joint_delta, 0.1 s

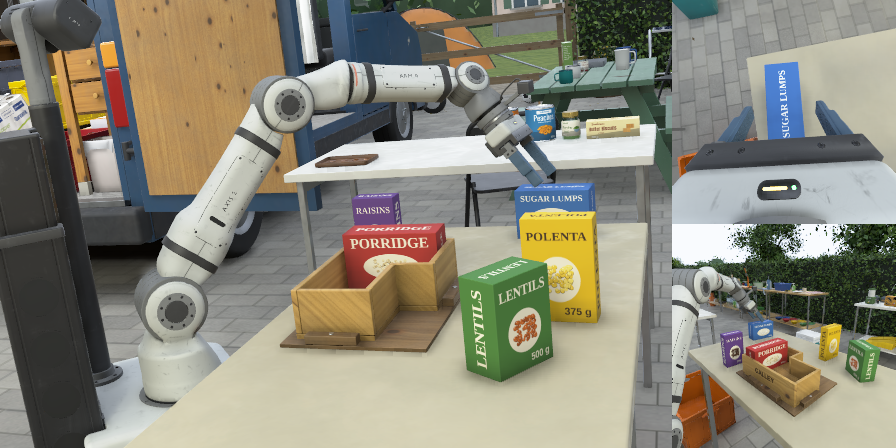R joints 1 33 65 -32 59 -121, 770 -113 121, 39 -46 -80, -76 -65 0, 90. Torso joints 235. Base. Camera -139 -1410 442, 34 91 -23, 92 -37 -12

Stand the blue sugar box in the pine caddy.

R503507502498491505500 B500500500
